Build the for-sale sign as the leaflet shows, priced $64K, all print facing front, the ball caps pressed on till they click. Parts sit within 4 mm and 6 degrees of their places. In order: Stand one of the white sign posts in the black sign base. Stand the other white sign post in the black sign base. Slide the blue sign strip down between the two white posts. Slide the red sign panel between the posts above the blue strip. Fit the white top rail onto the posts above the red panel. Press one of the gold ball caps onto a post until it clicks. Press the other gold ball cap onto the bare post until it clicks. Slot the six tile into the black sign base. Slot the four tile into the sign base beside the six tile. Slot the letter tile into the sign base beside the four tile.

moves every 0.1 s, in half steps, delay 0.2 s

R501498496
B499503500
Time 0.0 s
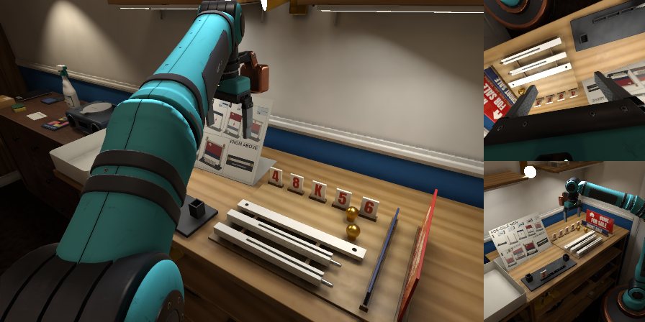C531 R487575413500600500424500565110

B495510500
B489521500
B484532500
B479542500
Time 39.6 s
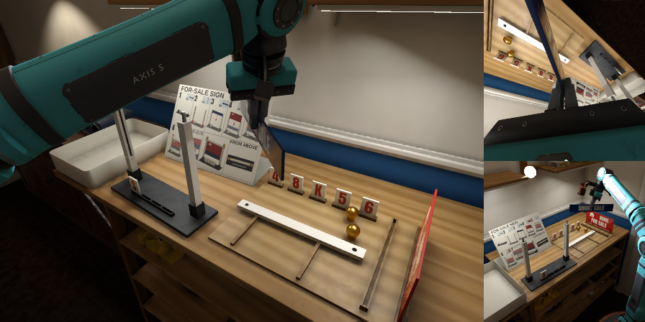C531 R501558386493595531403501477004

R386480581502470500500
R388486587502472500500
R392492590500474502500
R395494595500474502500
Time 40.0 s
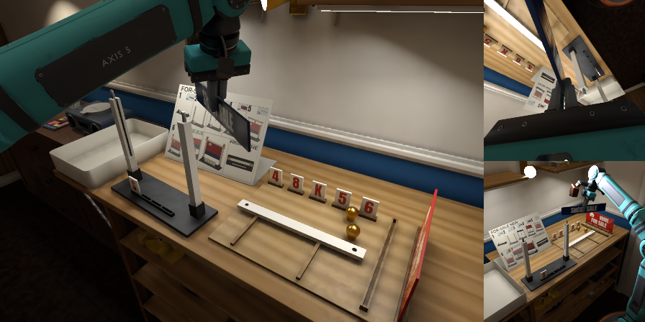C531 R481553398487595529409501458004

R395494595502474502500
R395494595502474502500
R393494594502474502500
R395496595502474502500
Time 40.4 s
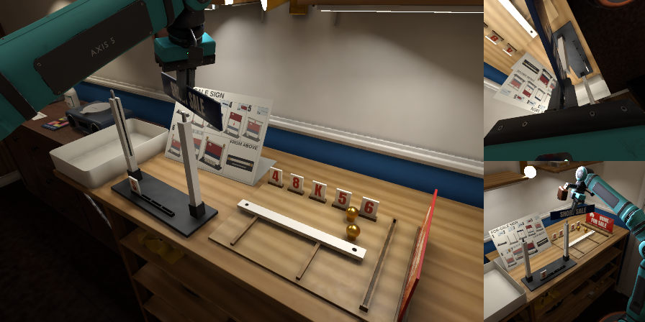C531 R463552413483595526417500444004

R395496595502474500500
R396496593502474500500
R400498589502476500500
R410504583500478502500
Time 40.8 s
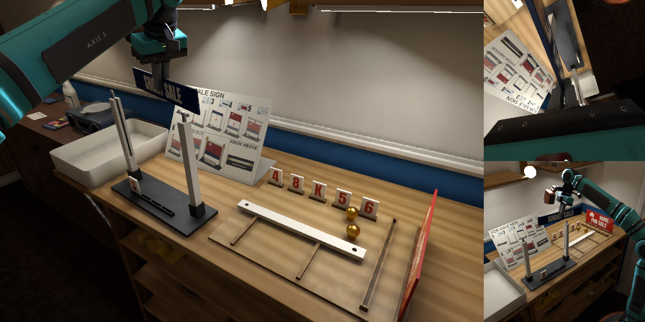C531 R445551429478595524427500432004

R434516559500484502500
R461526536500490502500
R481524513
R493516503
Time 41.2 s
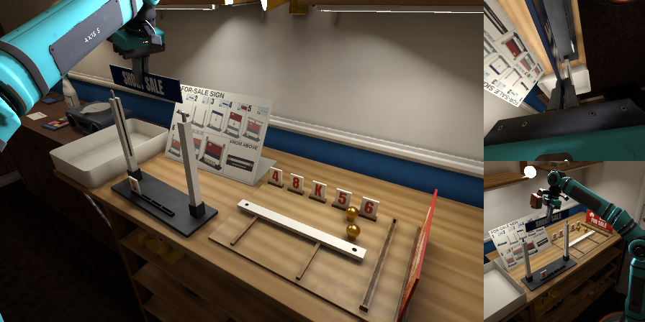C531 R430552443476595520436500423004

hold
hold
hold
hold
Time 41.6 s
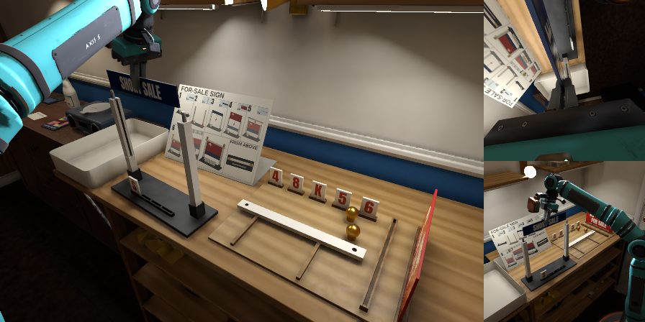C531 R427556445475595520438500422004

hold
hold
R503498494
hold
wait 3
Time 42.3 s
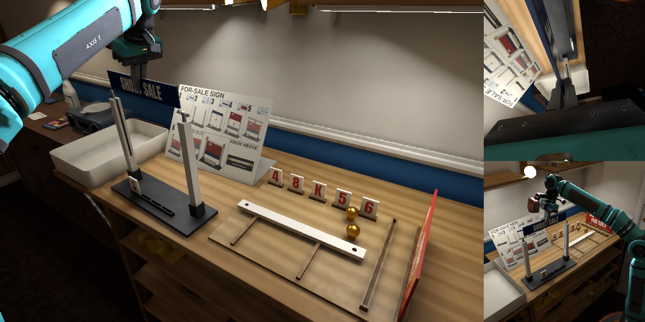C531 R428556445475595520438500422004

R499508496
R499520496498500498500
R499532496
R501534496
R501528496
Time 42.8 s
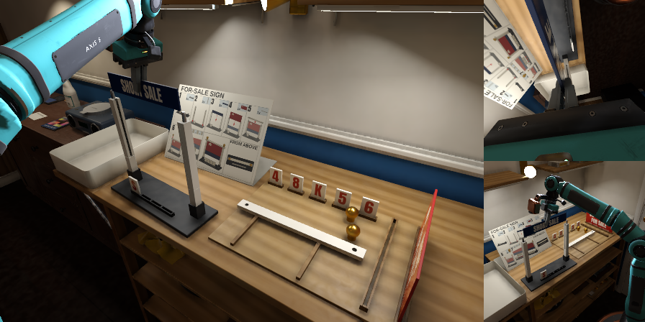C531 R428558444475595520438500422004

R501520496
R498510500
R498506502
R498506500
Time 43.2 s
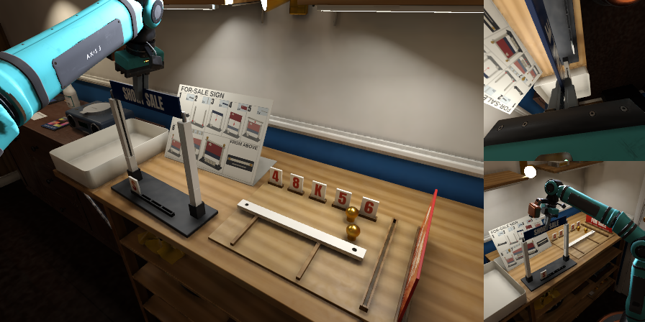C531 R428563444475595519438500422004

R498508498
R501512496
R501516496502500500500
R501532496502500502500
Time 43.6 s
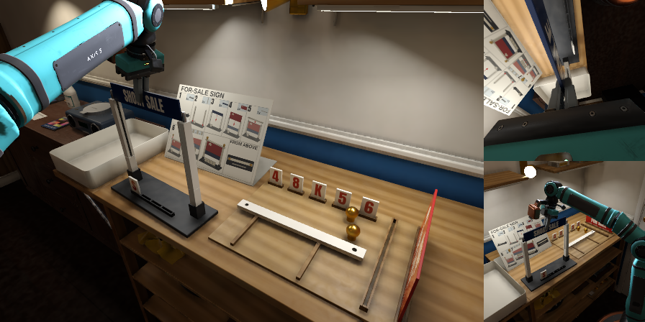C531 R428565445475595519438500422004

R501548496
R501570496
R501584496
R501596496
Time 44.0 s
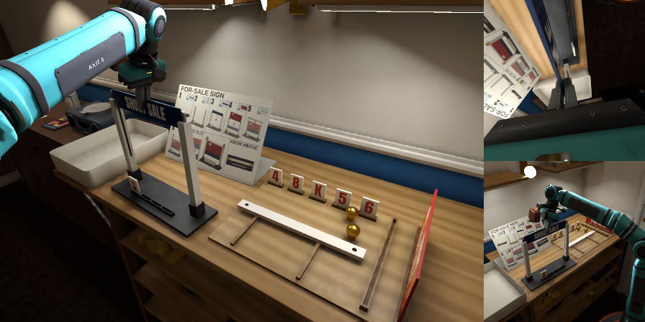C531 R428571445474595520438499422004

R501600496
R500602498
R500600498
R499600496
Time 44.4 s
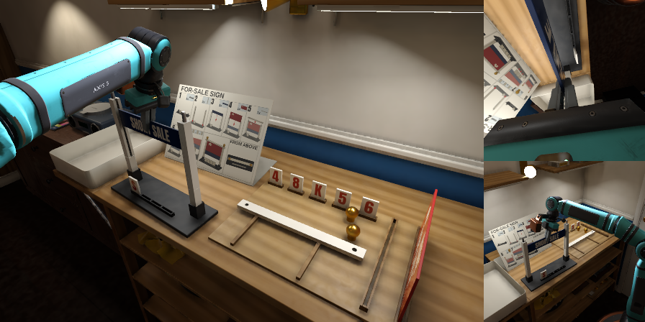C531 R428588444474595520438499422004

R499596496
R499582496
R500564498
R500546498
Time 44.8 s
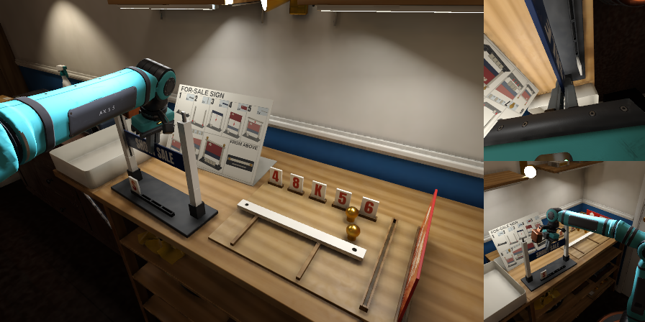C531 R428605444474595520438499422004

R500534498
R500520498
hold
hold
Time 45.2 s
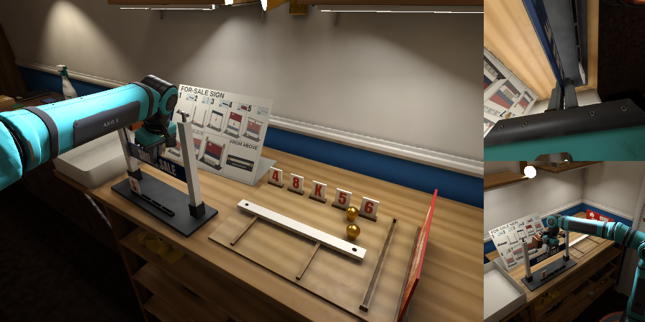C531 R428614444474595520438499422004

hold
hold
R500500498500500500528
hold
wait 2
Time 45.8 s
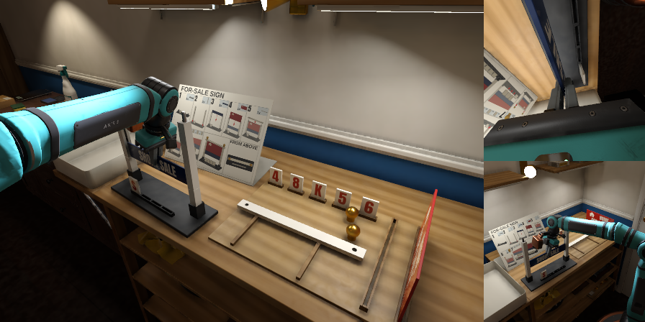C531 R428615445474595520438499422016

R499484496
R499460496
R498432491502504500500
R497410481502510500500
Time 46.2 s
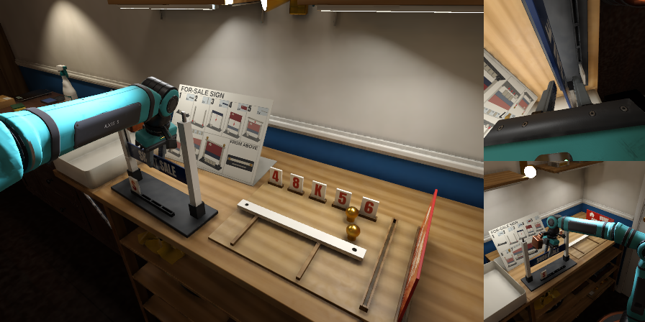C531 R428614444474595520438499422032

R495408462502522500500
R496422442500534500500
R499438427500544500500
R507448420502548500500
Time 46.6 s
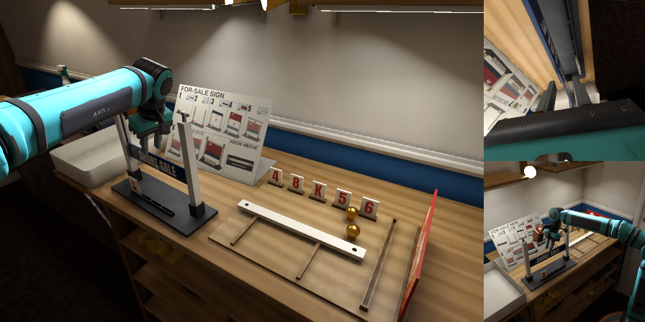C531 R427600441476594522432500427032

R517454420502550498500
R529456420502550498500
R541458420500550500500
R558462417500550500500
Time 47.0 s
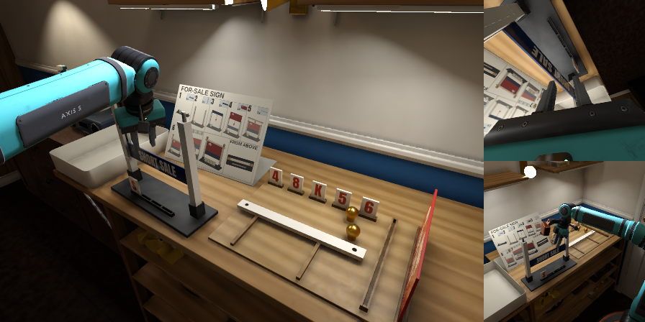C531 R429591428483594529414500449032

R574464416500548500500
R590468417500548498500
R606472420500546498500
R620478424500544498500
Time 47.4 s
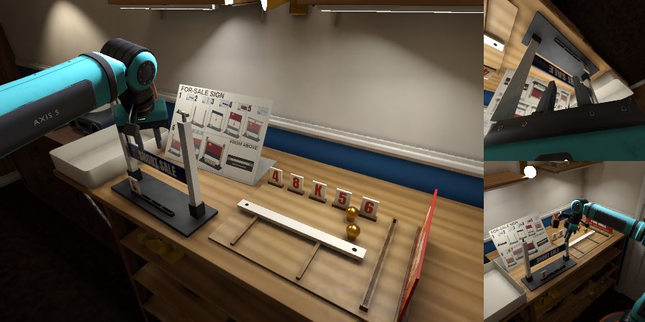C531 R439585414492594533403500476032

R629484430500538498500
R634490437500534498500
R636494444500530498500
R637498450500526498500
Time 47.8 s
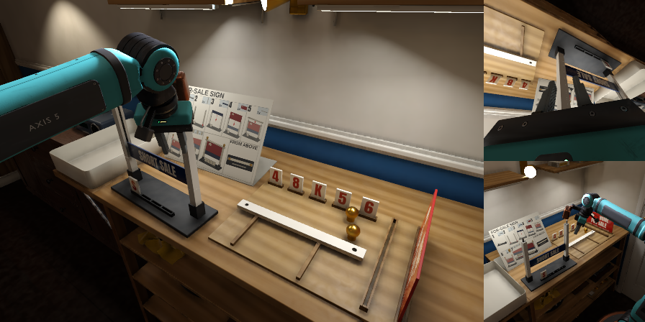C531 R459582402500594535400500501032

R639500454500524498500
R640504459500520498500
R641506461500518498500
R643508463498518498500
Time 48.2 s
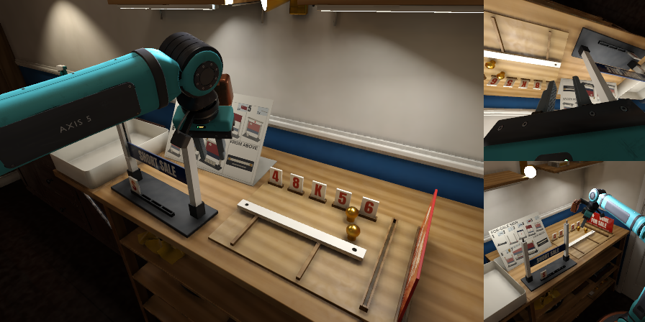C531 R482582394506594535401500517032

R643508465498516498500
R643508465498516498500
R642510467500516500500
R640510467500516500500
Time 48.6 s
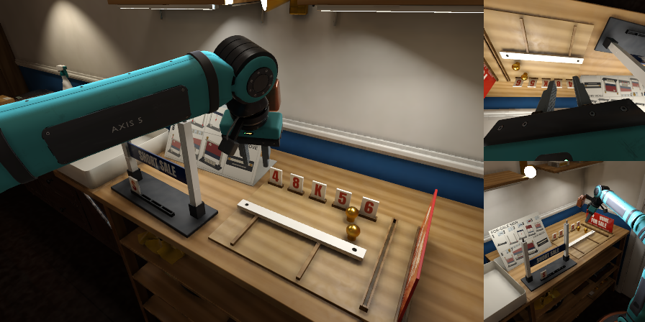C531 R506583387510594534404500527032

R640510467500516500500
R640508467500516498500
R640508467500516498500
R640508467500516498500
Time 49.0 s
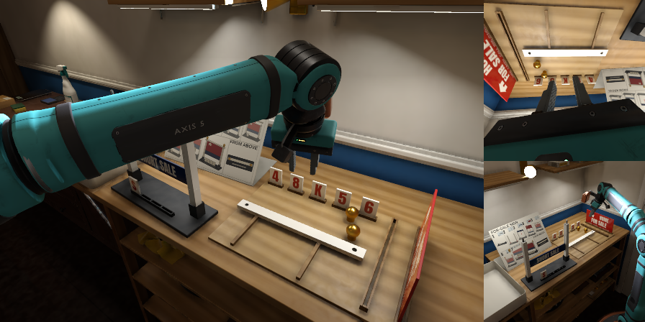C531 R531585382512594533407500536032

R638508466500516498500
R638508466500516498500
R638508466500516498500
R638508468500516498500
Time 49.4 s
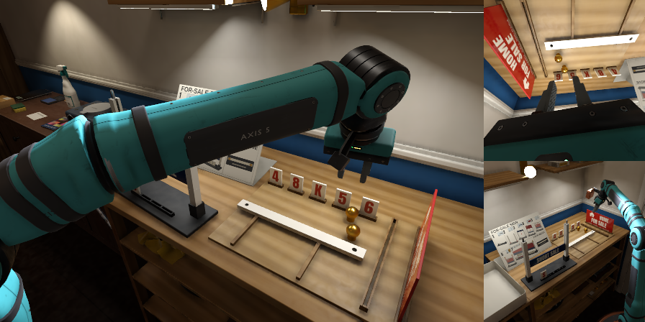C531 R555587376516593532410500544032

R634516468500516498500
R628528469500514498500
R609552473498512500500
R583576479498510500500
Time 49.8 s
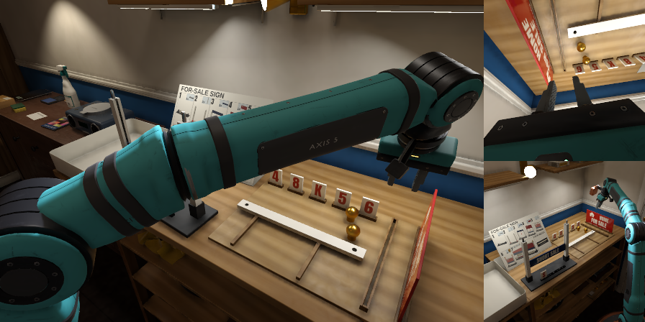C531 R579589371519593531415500553032

R553584487
R528576491500504498500
R509552496
R500526498
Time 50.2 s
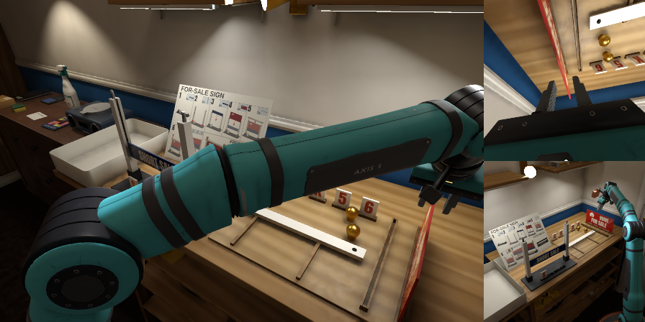C531 R593602367520594529418500557032

hold
hold
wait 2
R496498501
R493496503
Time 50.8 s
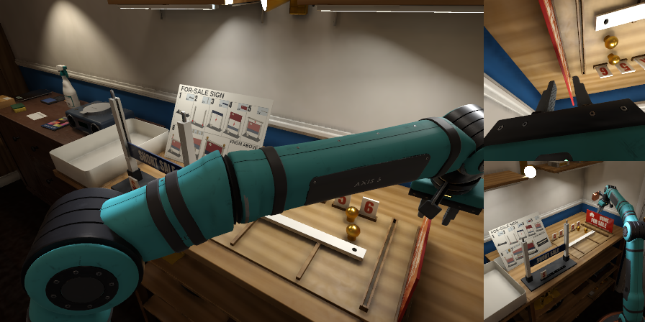C531 R594607367521593529418500558032

hold
hold
hold
R498514502500500500494
R496530501
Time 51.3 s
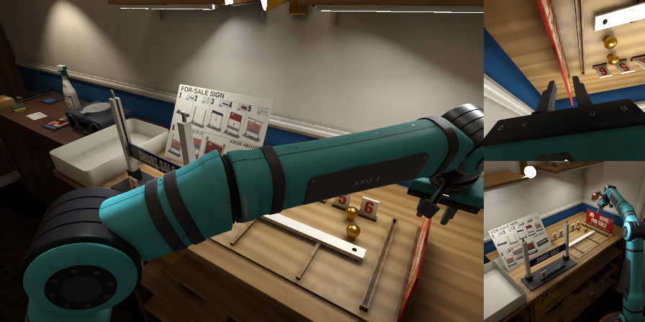C531 R594607367521593529418500558032

R496546501
R496552499
R496556499
R498558500
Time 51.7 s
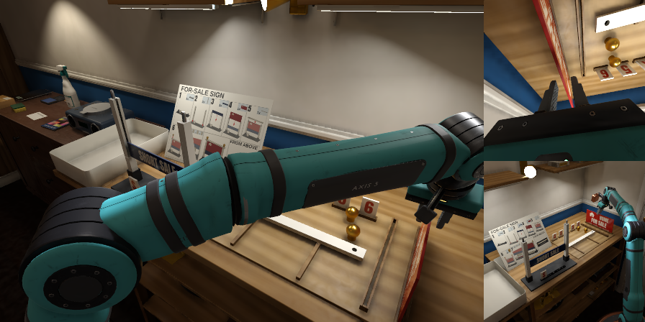C531 R594611368521593529418500558026

R498554500
R498546500
R498528500
hold
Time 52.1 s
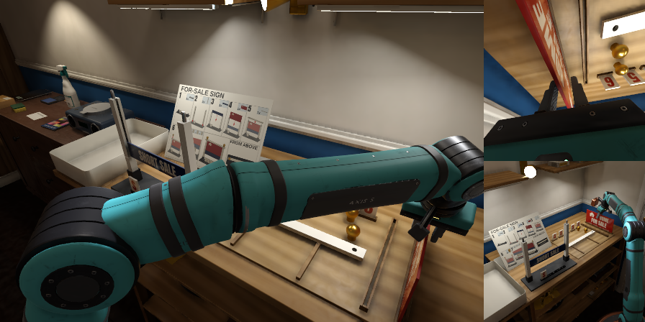C531 R594621368521593529418500558026

hold
hold
R496496499500500500474
hold
hold
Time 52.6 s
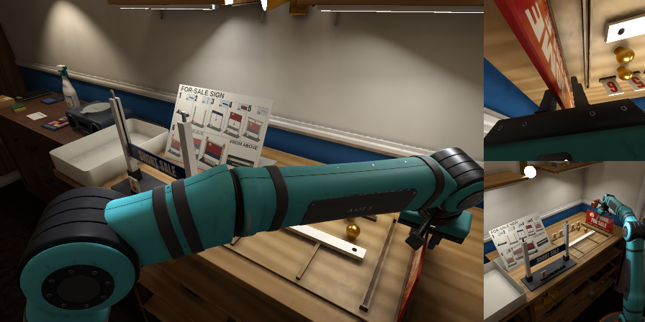C531 R594625367521593529418500557026

hold
R498492502
R498472502
R494446501
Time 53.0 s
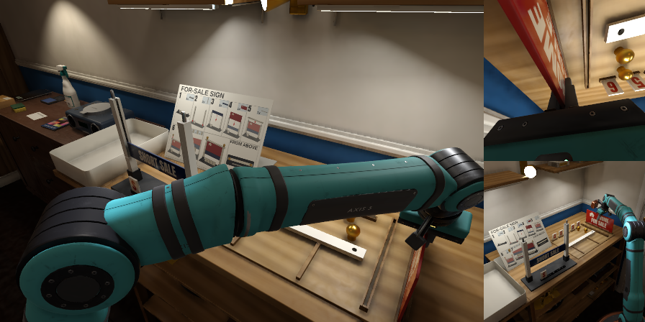C531 R594625367521593529418500557005

R479416502500496500500
R458398505500490500500
R429392509500482500500
R406398511500476500500
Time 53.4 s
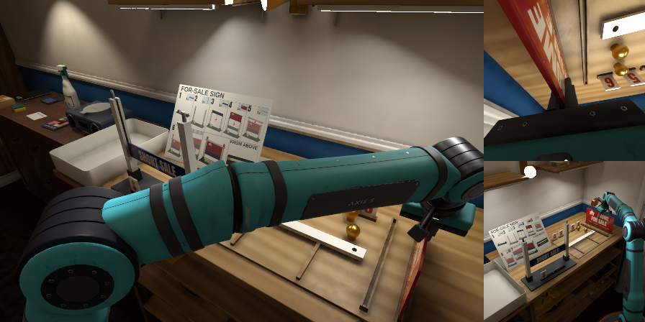C531 R593619368520593529418500557005

R392402515500472500500
R386406514500470500500
R385408516500470500500
R383408515500470500500
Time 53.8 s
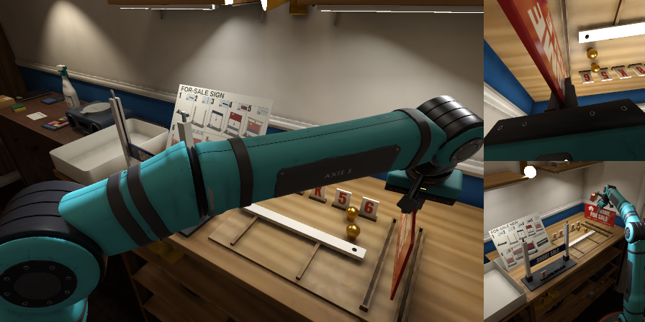C531 R580602370517593531411500547005

R383408515500470500500
R386408514500470500500
R386408514502468502500
R385408516502468502500
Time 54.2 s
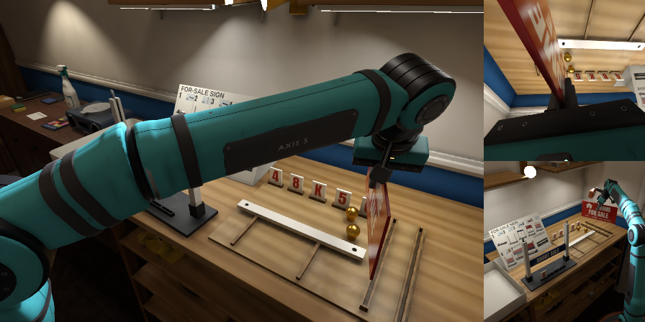C531 R560587372511593534405501530005

R385408516500468502500
R383406515500470500500
R383408515500470500500
R381410515500470500500
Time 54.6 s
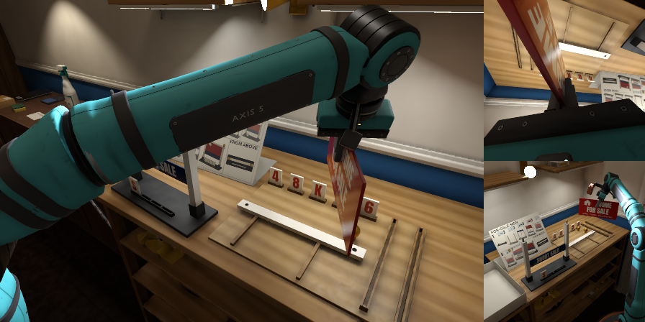C531 R541571375505593536401500512005

R382412521500470500500
R379416527500468502500
R379424537500468502500
R378430545500468502500
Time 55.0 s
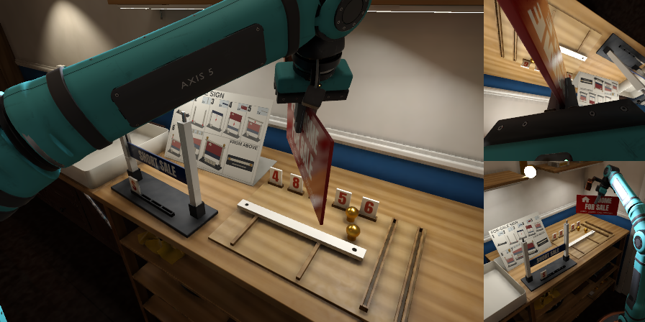C531 R522556377499593536400501494005

R378440555502470500500
R377448561502470500500
R378458569502470500500
R380466576500470502500
